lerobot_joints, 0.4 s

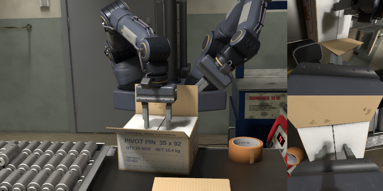R joints -18 68 10 46 -28 76 39, 619 3 119, 0 0 -100, -12 -99 0, 55. L joints 11 36 11 91 21 61 -19, 489 103 180, -9 -70 -71, -9 -70 71, 0. Torso joints 536. Camera 1781 125 508, -96 -13 -25, -13 99 -3
{"right_j1.pos": -17.7, "right_j2.pos": 67.9, "right_j3.pos": 9.6, "right_j4.pos": 46.5, "right_j5.pos": -28.3, "right_j6.pos": 75.7, "right_j7.pos": 38.5, "right_grip.pos": 50, "left_j1.pos": 11.5, "left_j2.pos": 36.1, "left_j3.pos": 11.1, "left_j4.pos": 91.2, "left_j5.pos": 20.5, "left_j6.pos": 60.9, "left_j7.pos": -19.5, "left_grip.pos": 0, "t1.pos": 536.4}

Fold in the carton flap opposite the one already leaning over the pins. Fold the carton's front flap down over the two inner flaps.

{"right_j1.pos": -16.9, "right_j2.pos": 66.1, "right_j3.pos": 10.1, "right_j4.pos": 48.2, "right_j5.pos": -27.7, "right_j6.pos": 74.5, "right_j7.pos": 38.4, "right_grip.pos": 13, "left_j1.pos": 9.3, "left_j2.pos": 46.3, "left_j3.pos": 10.3, "left_j4.pos": 76.5, "left_j5.pos": 19.0, "left_j6.pos": 64.9, "left_j7.pos": -17.0, "left_grip.pos": 0, "t1.pos": 536.5}
